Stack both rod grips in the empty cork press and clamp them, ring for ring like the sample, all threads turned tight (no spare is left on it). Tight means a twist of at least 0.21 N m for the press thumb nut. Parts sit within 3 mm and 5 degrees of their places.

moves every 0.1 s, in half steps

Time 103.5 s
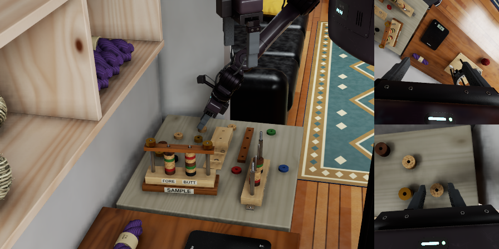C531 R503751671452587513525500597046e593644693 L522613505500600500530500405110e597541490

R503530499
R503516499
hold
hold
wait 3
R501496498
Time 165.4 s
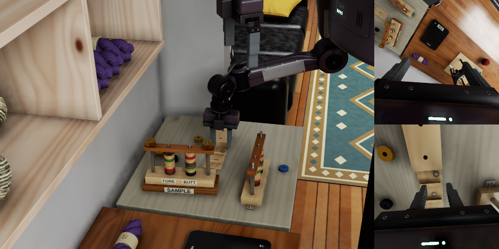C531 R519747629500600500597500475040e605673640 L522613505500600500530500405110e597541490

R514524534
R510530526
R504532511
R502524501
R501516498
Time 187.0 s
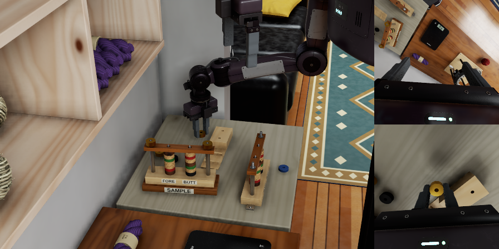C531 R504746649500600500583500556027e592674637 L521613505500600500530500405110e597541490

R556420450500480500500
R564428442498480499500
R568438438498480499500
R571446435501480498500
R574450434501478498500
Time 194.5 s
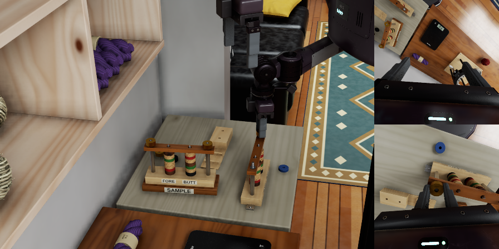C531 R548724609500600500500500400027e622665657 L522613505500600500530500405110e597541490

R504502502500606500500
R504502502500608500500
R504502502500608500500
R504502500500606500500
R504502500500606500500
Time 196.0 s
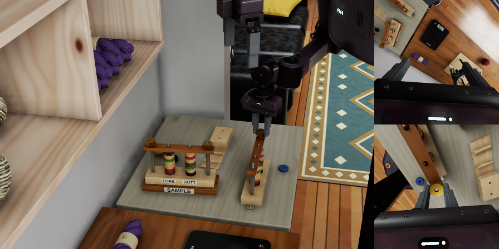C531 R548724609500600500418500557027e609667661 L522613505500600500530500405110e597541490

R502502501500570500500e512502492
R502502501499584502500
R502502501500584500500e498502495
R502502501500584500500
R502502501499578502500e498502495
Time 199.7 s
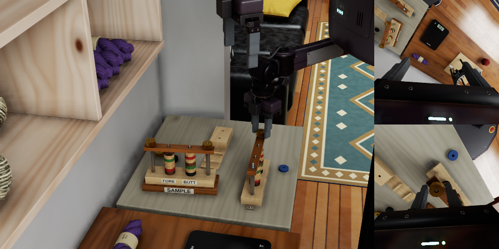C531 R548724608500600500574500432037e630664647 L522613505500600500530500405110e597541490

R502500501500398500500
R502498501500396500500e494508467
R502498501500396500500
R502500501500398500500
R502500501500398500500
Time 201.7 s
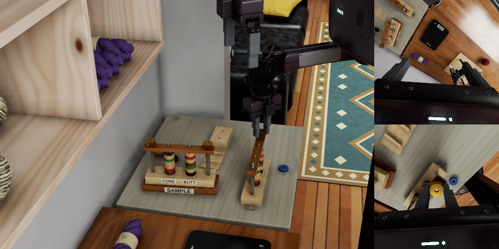C531 R548724608500600500592500538027e629666637 L522613505500600500530500405110e597541490

R501500503500600500500
R503500503500600500500
R503500503500600500500
R503500503500600500500
R504500502500600500500
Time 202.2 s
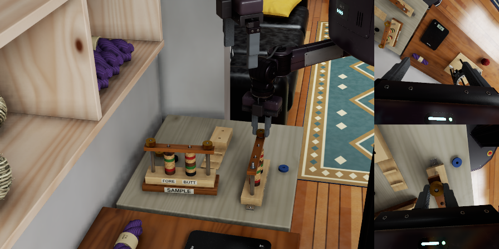C531 R548724608500600500585500447027e630664644 L522613505500600500530500405110e597541490

R504500502500600500500
R504500502500600500500
R504500502500600500500
R504500502500600500500
R504500502500600500500
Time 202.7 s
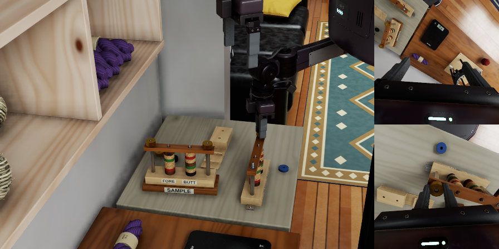C531 R548724609500600500506500400027e629664649 L522613505500600500530500405110e597541490

R504500502500600500500
R504500502500600500500
R504500500500600500500
R504500500500600500500
R504500500500600500500
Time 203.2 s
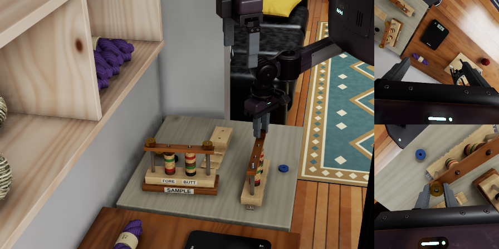C531 R548724609500600500422500437027e626664654 L522613505500600500530500405110e597541490

R504500500500600500500
R504500500500598500500
R503500499500598500500
R503500499500592500500
R503500499500558500500
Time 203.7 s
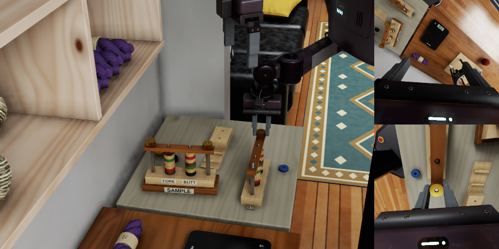C531 R548724609500600500402500521027e620665657 L522613505500600500530500405110e597541490

R503500499500520500500
hold
hold
R503500499500538500500e498502495
R503500499500576500500
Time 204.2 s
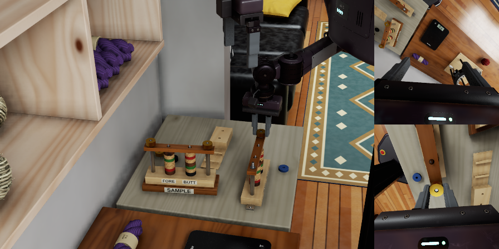C531 R548724609500600500410500543027e620665658 L522613505500600500530500405110e597541490

R503500499500590500500
R503500499500590500500
R502502501500592500500
R502502501500586500500
R502500501500552500500
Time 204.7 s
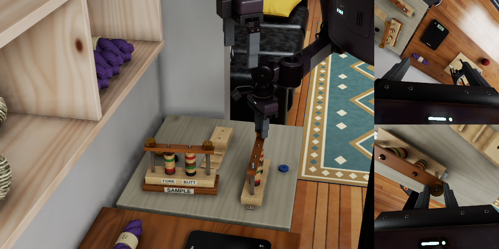C531 R548724609500600500469500595027e613667659 L522613505500600500530500405110e597541490

R502500501500518500500
hold
hold
R502500501500500500510
hold
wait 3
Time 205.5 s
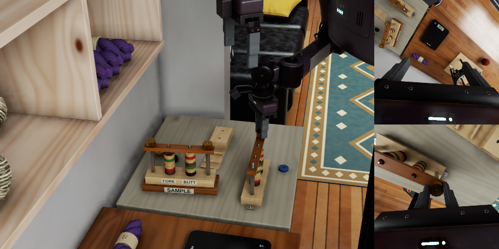C531 R548724609500600500472500596034e612667660 L522613505500600500530500405110e597541490

hold
R502500501499492502500
R502500501499456502500
R502498501500418500500
R500498500500400500500
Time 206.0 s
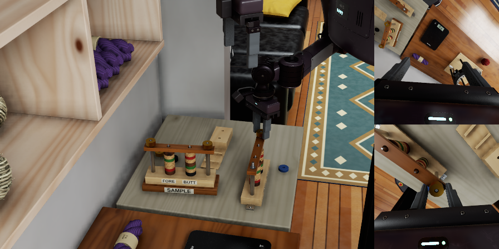C531 R548725609500600500443500582037e616666659 L522613505500600500530500405110e597541490

R502500501500396500500
R502498501500396500500
R502498501500398500500
R502500501500398500500
R502500501500396500500
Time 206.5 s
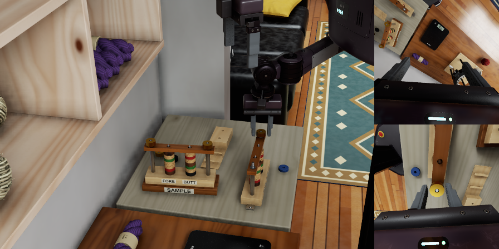C531 R548725609500600500400500498037e622665656 L522613505500600500530500405110e597541490

R501498498500396500500
R502498501500398500500
R502498501500398500500
R502500501498398499500
R502500501500398500500
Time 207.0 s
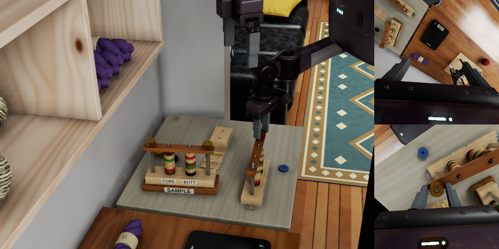C531 R548724609500600500446500416037e627664653 L522613505500600500530500405110e597541490

R502500501500398500500
R502500501500396500500
R502500501500396500500
R502498501500396500500
R502498501500398500500
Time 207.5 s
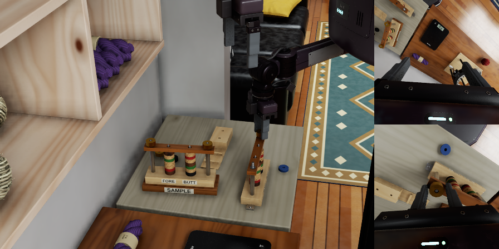C531 R548724609500600500541500409037e629664649 L522613505500600500530500405110e597541490

R502500501500398500500
R502500501500398500500
R502498501500398500500
R502498501500396500500
R502500501500396500500
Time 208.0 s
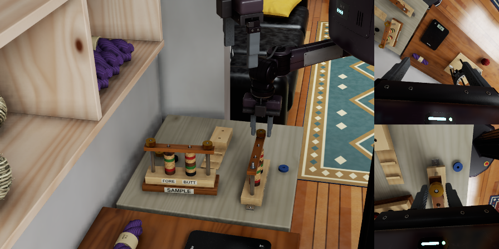C531 R548724609500600500598500483037e630665643 L522613505500600500530500405110e597541490

R502500501500398500500e490510467
R502498501500398500500
R502498501500396500500
R502500501500396500500
R502500501500404500500
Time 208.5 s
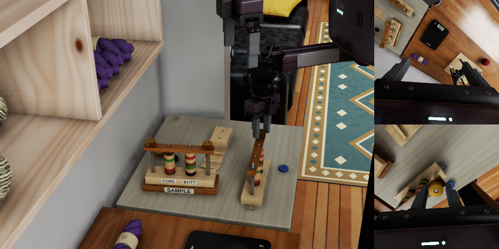C531 R548725609500600500569500572037e628666635 L522613505500600500530500405110e597541490

R502500501500440500500
hold
hold
R502498501
R502498501500500500463
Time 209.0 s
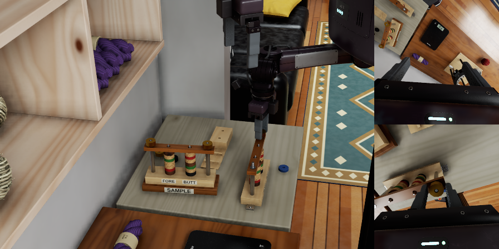C531 R548724609500600500548500588037e627667633 L522613505500600500530500405110e597541490

hold
hold
hold
hold
hold
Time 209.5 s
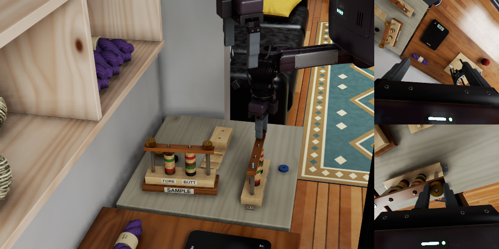C531 R548724608500600500547500588027e627667632 L522613505500600500530500405110e597541490

R502500501500508500500
R502500501500544500500
R502500501500584500500
R502500501500602500500
R501500503500606500500
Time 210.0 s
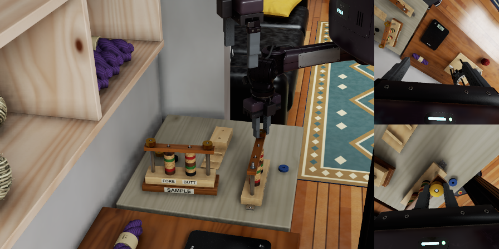C531 R548724608500600500590500543027e628666637 L522613505500600500530500405110e597541490

R501500503500606500500
R501500503500604500500
R504500502500604500500
R504500502500604500500
R504500502500604500500
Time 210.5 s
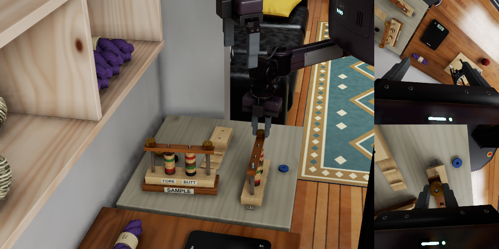C531 R548725608500600500585500448027e630664644 L522613505500600500530500405110e597541490

R504500502500606500500
R504500502500606500500
R504500502500604500500
R504500502500604500500
R504500502500604500500
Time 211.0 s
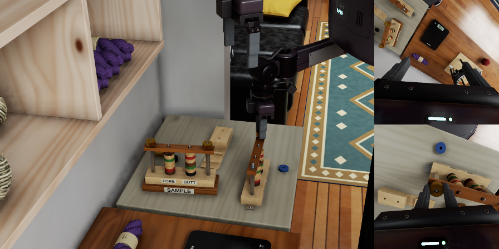C531 R548725609500600500502500400027e629664650 L522613505500600500530500405110e597541490

R504500502500604500500
R504500502500604500500
R504500502500606500500
R504500500500606500500
R504500500500604500500
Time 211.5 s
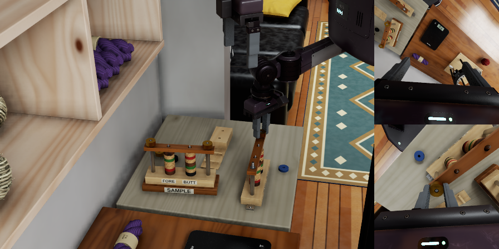C531 R548725609500600500417500444027e626664654 L522613505500600500530500405110e597541490

R504500500500604500500
R503500499500604500500
R503500499500598500500
R503500499500560500500
R503500499500520500500
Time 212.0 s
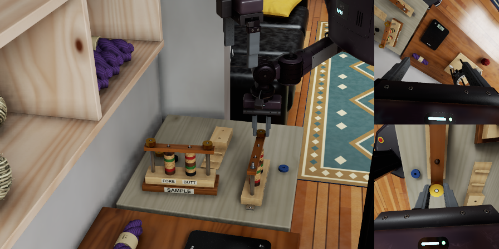C531 R548725609500600500401500517027e620665657 L522613505500600500530500405110e597541490

hold
hold
R503500499500540500500
R503500499500582500500e487506499
R502500501500596500500
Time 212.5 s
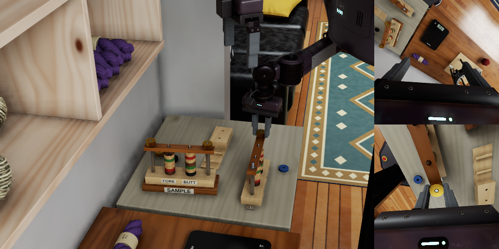C531 R548725609500600500415500553027e619666658 L522613505500600500530500405110e597541490

R502500501500596500500
R502500501500598500500
R502500501499590502500
R502500501499556502500
hold
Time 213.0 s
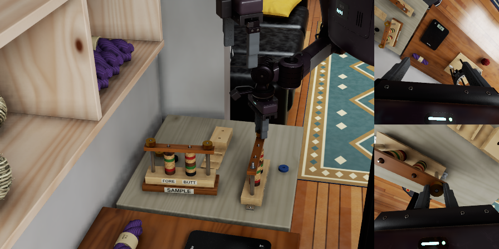C531 R548725609500600500471500596027e613667659 L522613505500600500530500405110e597541490

R502500501500502500500
hold
hold
R502500501500500500510
hold
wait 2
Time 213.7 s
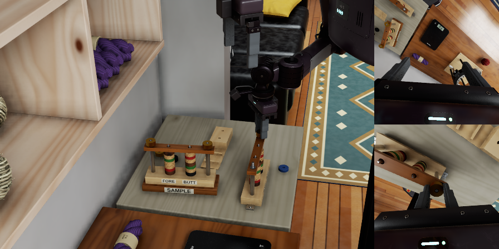C531 R548725609500600500471500596031e613667659 L522613505500600500530500405110e597541490

hold
hold
R502500501500492500500
R502500501500456500500
R502498501499418502500
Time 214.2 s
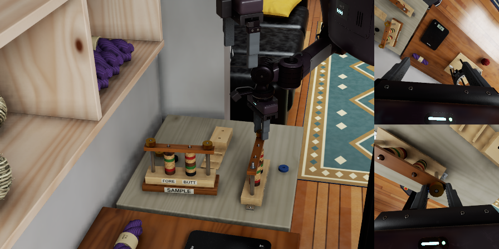C531 R548725609500600500457500590037e614667659 L522613505500600500530500405110e597541490

R502498501499400502500
R502498501500398500500
R503498499500398500500
R503500499500396500500
R502500501500396500500
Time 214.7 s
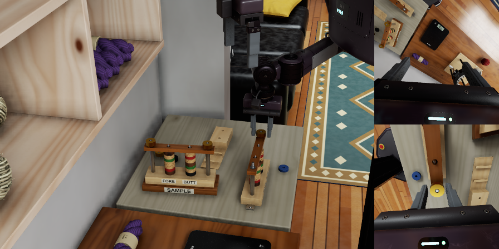C531 R549725609500600500401500516037e621665657 L522613505500600500530500405110e597541490

R500498500500398500500
R502498501500398500500
R502500501500398500500
R502500501500398500500
R502498501500396500500
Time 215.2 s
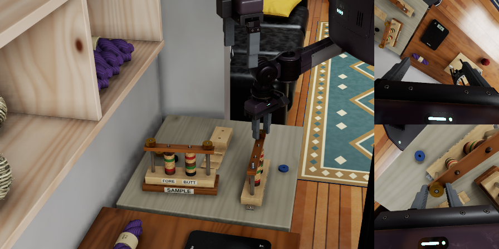C531 R548725609500600500431500427037e626664654 L522613505500600500530500405110e597541490

R502498501500396500500
R502500501500398500500
R502500501500398500500
R502500501500396500500
R502500501500396500500
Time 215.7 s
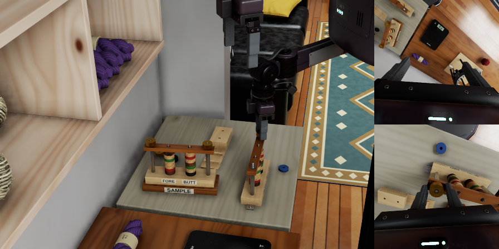C531 R548725609499600500523500403037e629664650 L522613505500600500530500405110e597541490

R502500501500398500500
R502498501500398500500
R502498501500398500500
R502498501500398500500
R502500501500396500500
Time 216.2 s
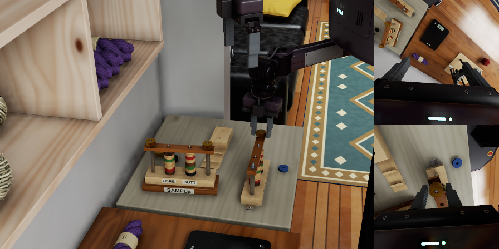C531 R548725609500600500594500465037e630664644 L522613505500600500530500405110e597541490

R502500501500396500500
R502498501500404500500
R502498501500442500500
R502500501500480500500
R502500501
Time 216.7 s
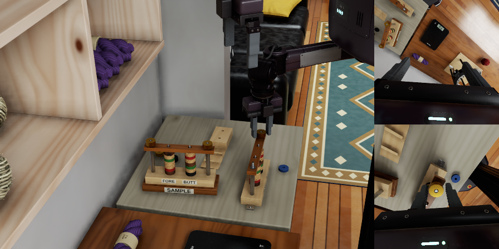C531 R548725609500600500595500530037e629665639 L522613505500600500530500405110e597541490

hold
R502498501500502500463
hold
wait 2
R502500501
hold
